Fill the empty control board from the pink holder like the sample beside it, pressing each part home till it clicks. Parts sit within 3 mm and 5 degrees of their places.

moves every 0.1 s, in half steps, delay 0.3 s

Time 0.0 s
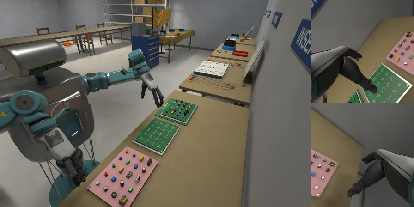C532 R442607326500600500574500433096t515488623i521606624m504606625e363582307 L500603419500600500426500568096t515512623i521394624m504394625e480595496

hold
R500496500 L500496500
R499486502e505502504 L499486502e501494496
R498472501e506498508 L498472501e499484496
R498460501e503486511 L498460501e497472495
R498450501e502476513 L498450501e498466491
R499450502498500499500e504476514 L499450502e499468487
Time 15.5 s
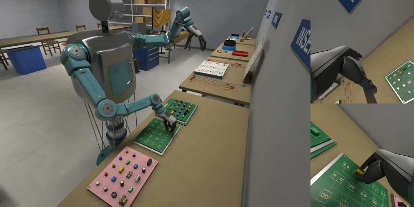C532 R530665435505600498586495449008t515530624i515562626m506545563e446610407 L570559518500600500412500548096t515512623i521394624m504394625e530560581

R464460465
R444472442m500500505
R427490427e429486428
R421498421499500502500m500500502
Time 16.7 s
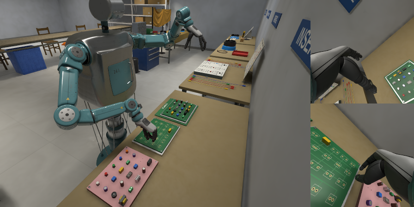C532 R496656402505600498586495450009t515530624i515564626m507544574e408596376 L570559518500600500412500548096t515512623i521394624m504394625e530559581

R421500421
R421500421
R421500419
R419500419499500502500
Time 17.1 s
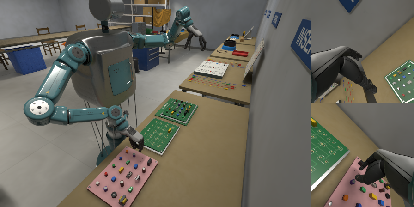C532 R477656383504600499587496450009t515530624i515564626m507544574e390583371 L570559518500600500412500548096t515512623i521394624m504394625e530559581

R419500421
R421502421
R422504422
R429512428
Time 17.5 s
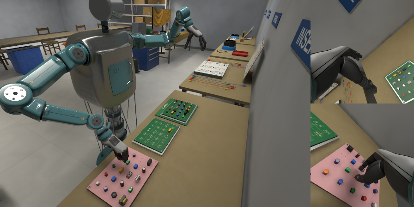C532 R463656369503600499587496451009t515530624i515564626m507544574e378567370 L570559518500600500412500548096t515512623i521394624m504394625e530559581

R440522441
R461536462
R480544482
R493540494
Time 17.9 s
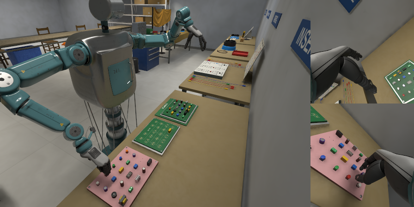C532 R446659352503600499587496451009t515530624i515564626m507544574e374559371 L570559518500600500412500548096t515512623i521394624m504394625e530559581

R499526498
R502512501
R502504501
hold
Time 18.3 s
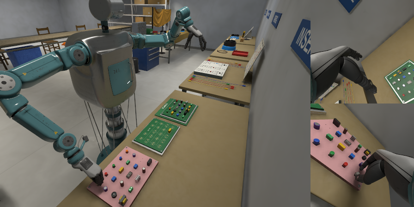C532 R443666349503600499587497450009t515530624i515564626m507544574e375564371 L570559518500600500412500548096t515512623i521394624m504394625e530559581

hold
R500502500500498500500t501502500i501496500
Rt501505500i501494500
R500502500499498502500t500504500i501494500
Rt500504500i501493500
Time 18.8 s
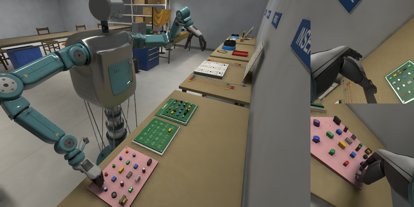C532 R443667349503600499587497451009t515530624i515564626m507544574e375564371 L570559518500600500412500548096t515512623i521394624m504394625e530559581

Rt500499500
Rt500504499i500495498m500500499
Rt501510497i501491496m500500497
R500498500t502515495i502489495
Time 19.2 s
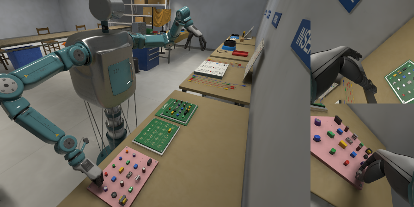C532 R443667349502600498587497452003t515533625i516558626m507544574e376564371 L570559518500600500412500548096t515512623i521394624m504394625e530559581

R500488500m500500497
R501472502t501514496i502488496m500500497
R507454512t501513496m500500497
R515444527i502487495m500500497
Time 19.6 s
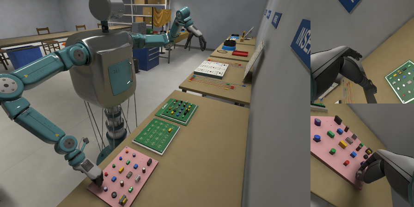C532 R443667349502600498587497452001t515534624i516557625m507544572e375564371 L570559518500600500412500548096t515512623i521394624m504394625e530559581

R532452555
R548470580m500500497
R555488593
R556496595501502498500
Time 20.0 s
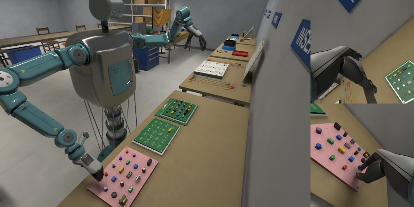C532 R447656355502600498587497452001t515535624i516557625m507544568e374557371 L570559518500600500412500548096t515512623i521394624m504394625e530559581

R556498595m500500497
R556500597e536566498
R556500595
R556500595m500501499
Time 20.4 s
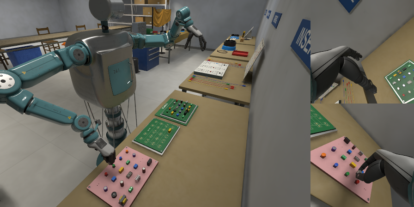C532 R458655375503600498587496451001t515535624i516557625m507544565e377566370 L570559518500600500412500548096t515512623i521394624m504394625e530559581

R556500595
R556500595
R556500595500502500500
R556500597e581584538
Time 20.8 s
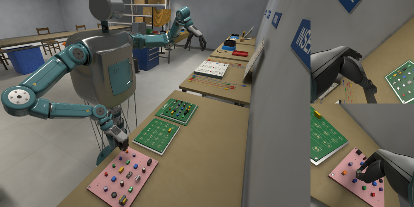C532 R470655395503600498587496451001t515535624i516557625m507545563e387583372 L570559518500600500412500548096t515512623i521394624m504394625e530559581

R556500595e585576543
R556500595e587570552
R554500594e586564562
R554500594500502500500e585556568
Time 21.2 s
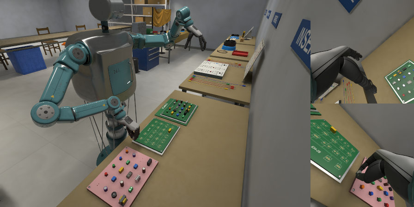C532 R482655415503600498587496450001t515535624i516557625m507545563e404600379 L570559518500600500412500548096t515512623i521394624m504394625e530560581

R556502595e583546574
R554502594e578538576
R551506585e567528573
R542516572e552522565
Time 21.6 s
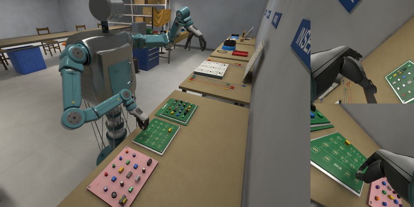C532 R492655432503600498586497449001t515535624i516557625m507545563e421612393 L570559518500600500412500548096t515512623i521394624m504394625e530559581

R528530548e529514546
R515538527e509510527
R506536510e499506512
R501526502
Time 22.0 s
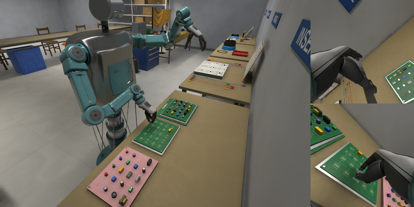C532 R502657449503600498586497449001t515535624i516557625m507545563e433617406 L570559518500600500412500548096t515512623i521394624m504394625e530560581

R501514498
hold
R498500499
hold
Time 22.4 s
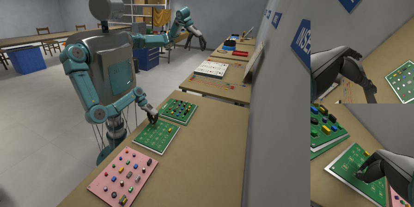C532 R503664451503600498586497449001t515535624i516557625m507545563e432618408 L570559518500600500412500548096t515512623i521394624m504394625e530559581

hold
R500500500498494499500
R498502499497488497500
hold
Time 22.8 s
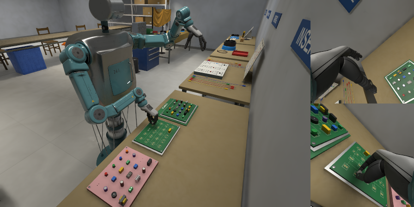C532 R503664451503600498586496449001t515535624i516557625m507545563e432618408 L570559518500600500412500548096t515512623i521394624m504394625e530559581

R500502500500496500500
R500504500
R500508500
R498514499
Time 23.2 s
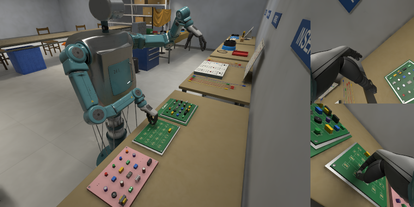C532 R502664451505600497589495454001t515535624i516557625m507545563e431618406 L570559518500600500412500548096t515512623i521394624m504394625e530559581

R496516501
R496516499
R494518498
R496510499
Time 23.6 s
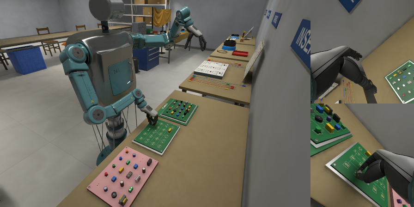C532 R503666451504600497589495454001t515535624i516557625m507545563e431618407 L570559518500600500412500548096t515512623i521394624m504394625e530559581

R500500500
R500498500
hold
hold
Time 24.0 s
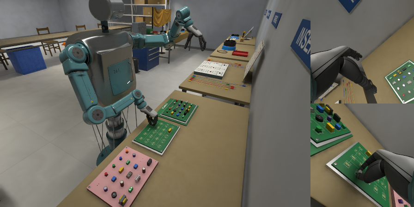C532 R502666451505600497589495454001t515535624i516558625m507545563e431618407 L570559518500600500412500548096t515512623i521394624m504394625e530560581

R500500500t501506498i501493498
R500498500t499500500i500499500
Rt500499500i500501500
Rt500498500i500501500
Rt500498500i500502500
Rt500497500i500503500
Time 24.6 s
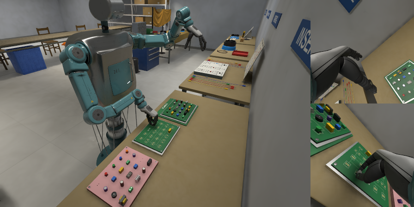C532 R502666451504600497589495454004t515533624i516560626m507545563e431618407 L570559518500600500412500548096t515512623i521394624m504394625e530559581

Rt500496500i499506499m500498503
R500498500m500498505
R500488500i499503500m500499508
R499476496
R495462480m499500504e501488475
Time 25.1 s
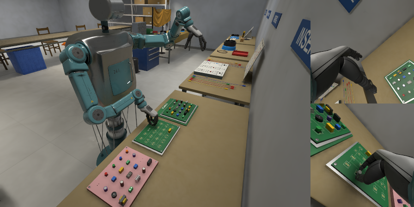C532 R502666451504600497589495454009t515530624i516564625m507543566e431618407 L570559518500600500412500548096t515512623i521394624m504394625e530559581

R489456459m499500502e491480458
R480466430m500500502e471474440
R474484407500502500500m500500502e449468429
R469496396e438462426
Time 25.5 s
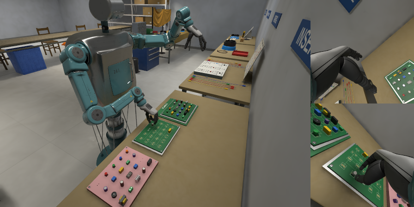C532 R501659447504600497589495454010t515529624i515565626m506543572e430616402 L570559518500600500412500548096t515512623i521394624m504394625e530560581

R470498394e435456429
R470500394m500501501e435452436
R472500394500502500500e435448442
R470500394
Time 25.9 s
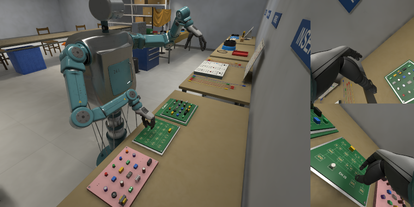C532 R495656426504600497588495454010t515529624i515565626m506543573e419608388 L570559518500600500412500548096t515512623i521394624m504394625e530560581

R470500394
R470500394501502502500
R471500396
R472500394
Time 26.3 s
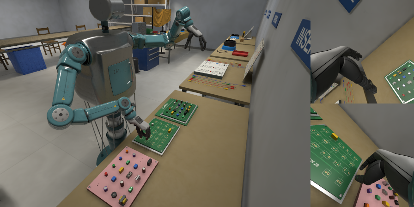C532 R489656404504600497588495453011t515529624i515565626m506544574e405597377 L570559518500600500412500548096t515512623i521394624m504394625e530560581

R470500394
R469502396500502500500
R471506398e472456488
R474516409500502500500e479468492
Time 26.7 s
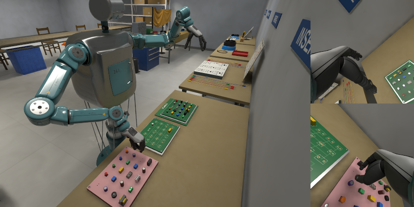C532 R482656380503600498588496452011t515529624i515565626m506544574e394585371 L570559518500600500412500548096t515512623i521394624m504394625e530560581

R480526424e493484496
R487538452
R494542477
R497538495
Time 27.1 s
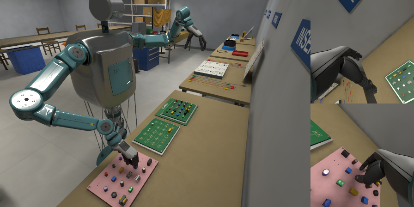C532 R478660363503600498587497451011t515529624i515565626m506544574e390579369 L570559518500600500412500548096t515512623i521394624m504394625e530560581

R500526500
R500512500
hold
hold
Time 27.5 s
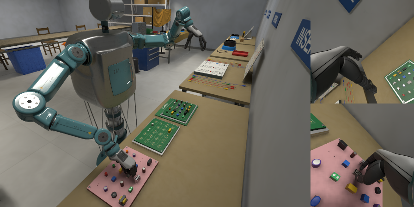C532 R477667360503600498587497451011t515529624i515565626m506544574e391582370 L570559518500600500412500548096t515512623i521394624m504394625e530560581

R501502502t500502501i500496500
R501504502t500504501i500494500
Rt500504500i501494500
Rt500506500i501494500
hold
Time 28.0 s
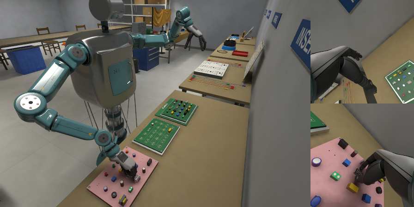C532 R477668361503600498587496451009t515529625i515564626m506544574e392582371 L570559518500600500412500548096t515512623i521394624m504394625e530559581

Rt500505498i500495498
Rt501509497i501492497m500500497
R500500500t501511496i502490496
R500490500m500500497
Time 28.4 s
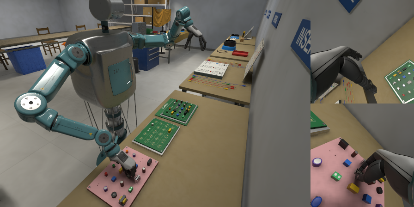C532 R477668361503600498587497451005t515532625i516559626m506544574e392582371 L570559518500600500412500548096t515512623i521394624m504394625e530560581

R501476502m500500497
R505456512m500500497
R511444526
R522450554i501490497m500500497
R532468584
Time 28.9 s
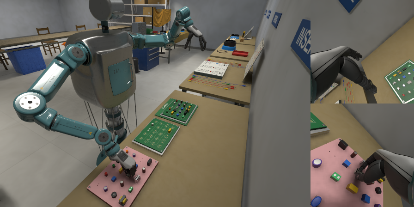C532 R477664361503600498587496451004t515533624i516559625m506544570e391580370 L570559518500600500412500548096t515512623i521394624m504394625e530560581

R539484598
R540494601m500500497
R540500601e551550517
R539500603e559552521
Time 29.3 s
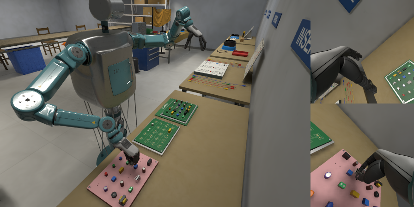C532 R483655377503600498587496451004t515533624i516559626m507544567e394583370 L570559518500600500412500548096t515512623i521394624m504394625e530560581

R539500603m500501498e561554528
R539500603e565556535
R540500601e567554542
R540500601e569552549
